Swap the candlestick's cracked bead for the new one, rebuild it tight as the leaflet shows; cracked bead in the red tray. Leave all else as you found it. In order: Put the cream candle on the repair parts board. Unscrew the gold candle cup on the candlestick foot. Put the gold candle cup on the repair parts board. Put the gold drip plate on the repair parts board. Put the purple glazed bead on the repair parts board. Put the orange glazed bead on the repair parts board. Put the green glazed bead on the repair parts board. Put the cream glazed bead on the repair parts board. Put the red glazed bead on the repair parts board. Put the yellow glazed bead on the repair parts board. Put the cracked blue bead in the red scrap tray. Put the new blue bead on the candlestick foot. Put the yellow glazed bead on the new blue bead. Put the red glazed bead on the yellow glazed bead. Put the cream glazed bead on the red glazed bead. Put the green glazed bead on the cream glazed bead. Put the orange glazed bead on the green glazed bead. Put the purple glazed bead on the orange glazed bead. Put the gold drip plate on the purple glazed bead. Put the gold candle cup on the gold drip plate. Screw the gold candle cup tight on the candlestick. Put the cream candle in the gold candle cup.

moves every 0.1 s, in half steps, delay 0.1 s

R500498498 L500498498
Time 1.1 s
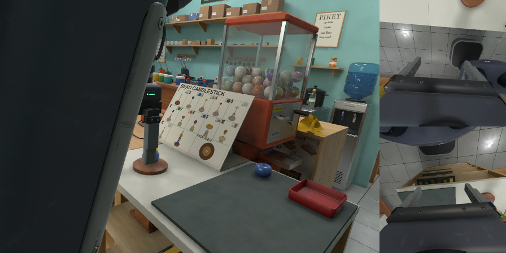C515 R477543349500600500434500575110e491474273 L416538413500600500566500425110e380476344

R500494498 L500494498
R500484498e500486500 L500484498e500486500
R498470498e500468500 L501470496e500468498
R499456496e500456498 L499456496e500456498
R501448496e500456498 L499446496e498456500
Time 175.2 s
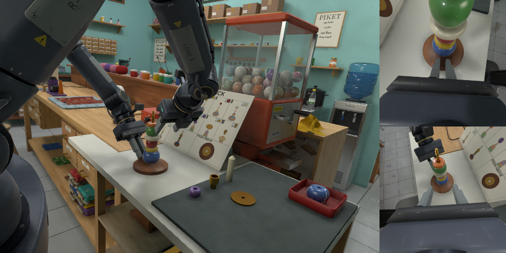C515 R489551412463570561585500552050e481457326 L467583437553576462440500420012e387478447

R563558428498498500503
R565560426
R565562426
R561560430
R553550439
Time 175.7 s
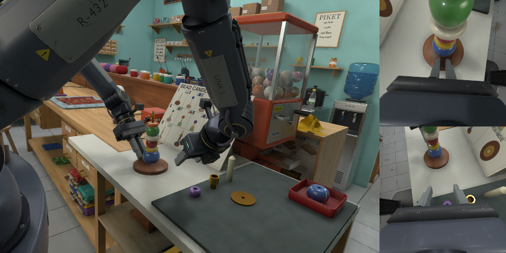C515 R506567393463571560585500553053e493464320 L467583437552576462440500420012e387478447

R538536457
R524522473
hold
hold
R498500500
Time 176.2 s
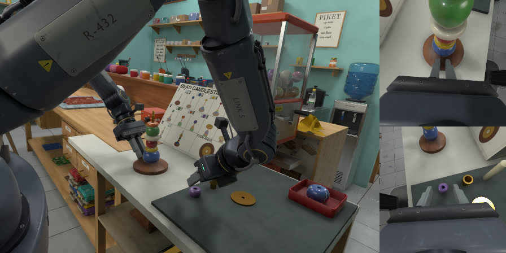C515 R513574385463571560585500553053e499470317 L467583437552576462440500420012e387478447

hold
R495508503500502500497
R493522509
R490536515
R487544518
R488540516500500500493
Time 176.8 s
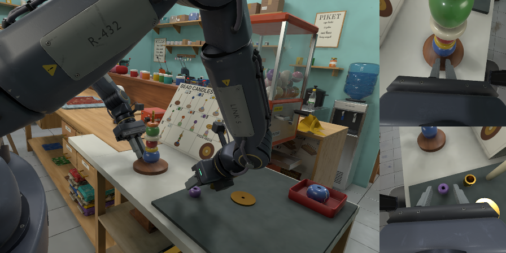C515 R512578387463571560585500552052e501473319 L467583437552576462440500420012e387478447

R492530511
R495516505
hold
hold
hold
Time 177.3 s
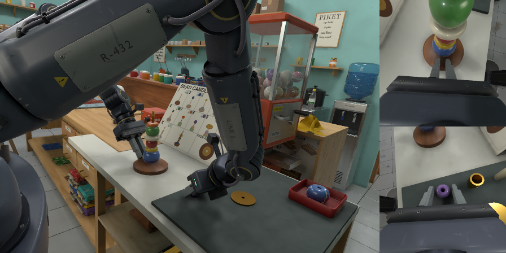C515 R510585389463571560585500552045e504478322 L467583437552576462440500420012e387478447

R500498500500500500481
hold
hold
R498500500
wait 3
R498500500500500500494
hold
hold
R496476499
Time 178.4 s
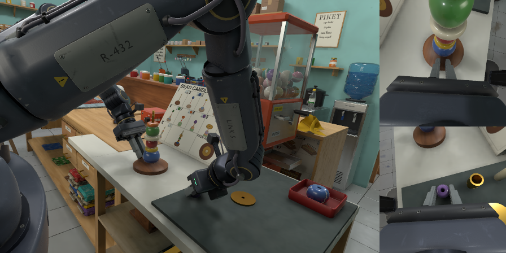C515 R510585389463571560585500552032e504478322 L467583437552576462440500420012e387478447

R493450505
R483424518
R471410532
R459404545
R454410552
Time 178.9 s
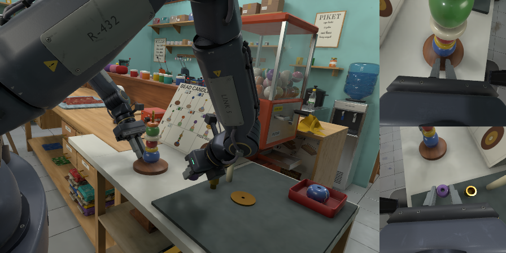C515 R507571393463571560585500552032e496468321 L467583437552576462440500420012e387478447

R449414557
R447414561
R447418561
R445418563
R442426564
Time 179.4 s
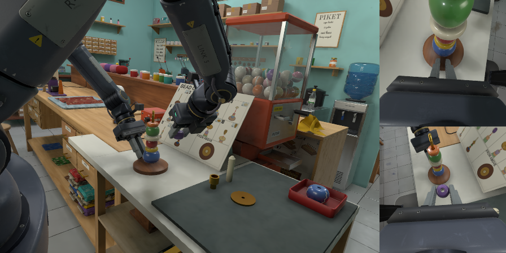C515 R494548408463571560585500552032e483457322 L467583437553576462440500420012e387478447

R440436568
R437456574502500500500
R435474574
R447494557
R464502539
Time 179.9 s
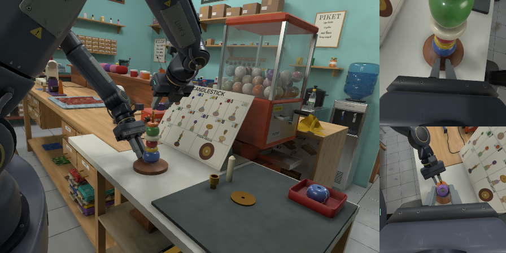C515 R478534427463571560585500552032e473453329 L467583437553576461440500420012e387478447

R481504520
hold
hold
hold
R500508498
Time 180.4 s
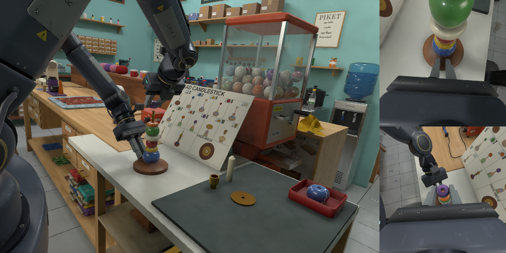C515 R473535433463571560585500552032e472454333 L467583437553576461440500420012e387478447

R502516498
R502524498
R500528498
R498536498
R498540498
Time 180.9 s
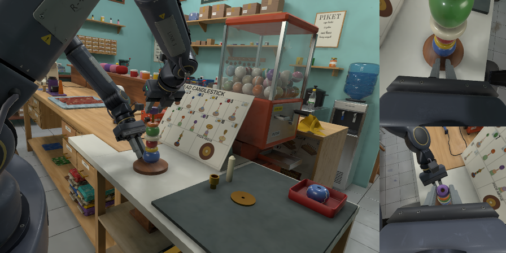C515 R473541433463571560585500552032e474456335 L467583437553576461440500420012e387478447

R500532498
R500522498
hold
R498502498
hold
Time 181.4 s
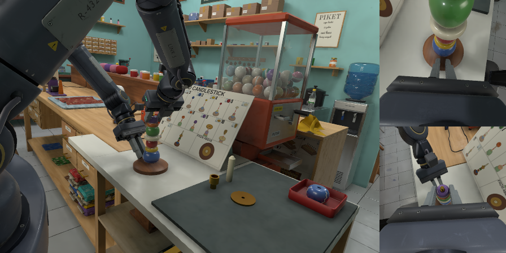C515 R473547433463571560585500552032e476459337 L467583437553576461440500420012e387478447

hold
R500500498500500500513
hold
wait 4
R503494490
R514484476
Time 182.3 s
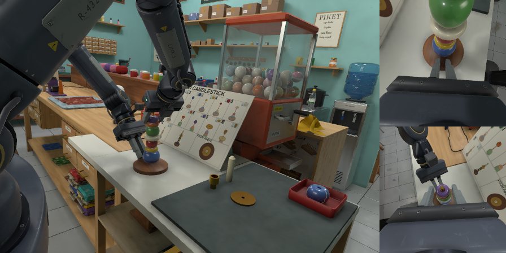C515 R473547432463571560585500552045e477459337 L467583437553576461440500420012e387478447

R531478456498498498503
R549480440495492495500
R564496436492486489508
R577516438488482482500
R583532443485478480506
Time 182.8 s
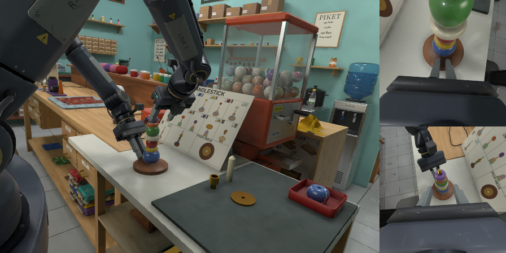C515 R483544421463574556582498557053e477456330 L467583437553576462440501420012e387478447

R582540449481476479500
R575544456481474477505
R577546458483474477500
R579546457483476477506
R579546457483476475500
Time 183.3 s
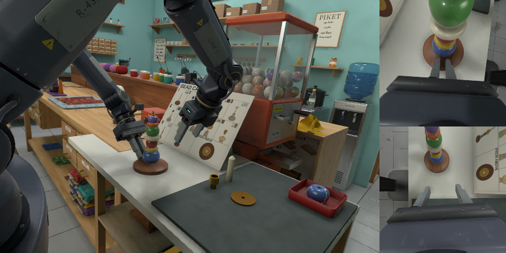C515 R505554408469588536567493574064e482461334 L467583437553576462440500420012e387478447

R579544457483476475505
R579544459483474477500
R579544459483476477506
R581544459483476475500
R579540459483476477505
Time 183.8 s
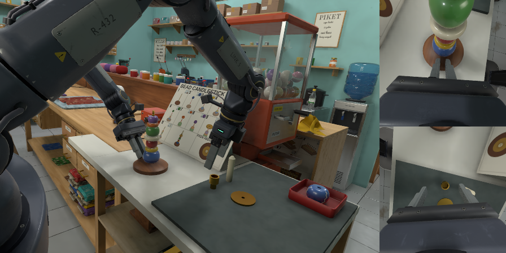C515 R526566397482597516547494588081e488469340 L467583437553576462441500420012e387478447

R574538460483478477500
R563534467487480480500
R546524478490486486500
R529514484493492491500
R511506493
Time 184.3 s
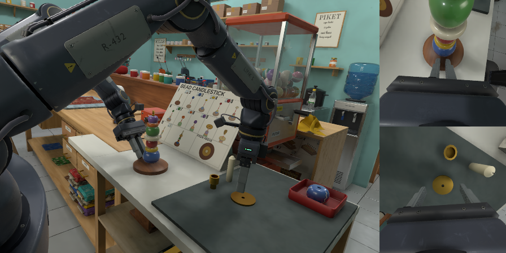C515 R544576388498600501529500596086e492477345 L467583437553576462441500420012e387478447

R500500498500498498503
hold
hold
hold
hold
R500514500500500500496
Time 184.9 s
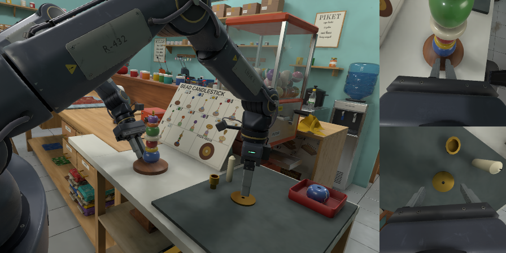C515 R545576387500600500527500596089e492478345 L467583437553576462441500420012e387478447

R500530500500500500492
R498540500
R498540502
R498532502
R500522500
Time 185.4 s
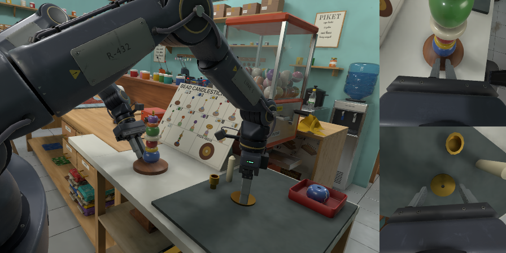C515 R545584388500600500527500596081e494482347 L467583437553576462441500420012e387478447

hold
R498502498
hold
R498500500500500500480
hold
hold
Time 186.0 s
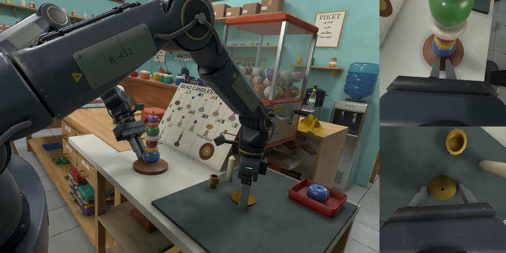C515 R545587388500600500527500596081e494484348 L467583437553576462441500420012e387478447

hold
hold
hold
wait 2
R498478500
R492452503500496500500
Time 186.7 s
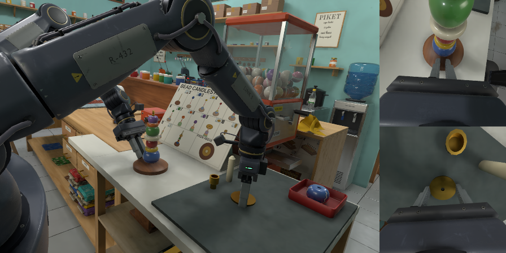C515 R545587388500600500527500596064e494484348 L467583437553576462441500420012e387478447

R476428513500484500500
R458422524500472500500
R447428533500464500500
R443440534500462500500
R443450532500460500500
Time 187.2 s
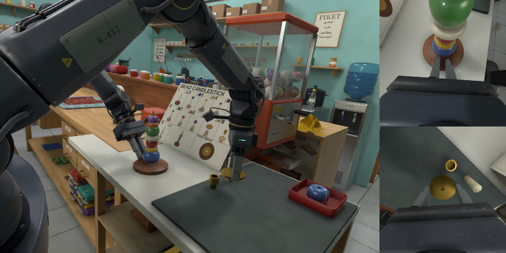C515 R536569393500600500506500600064e488473345 L467583437553576462441500420012e387478447

R443454534500460500500
R443456534500462500500
R443456534500462500500
R443456532500460500500
R443456534500460502500
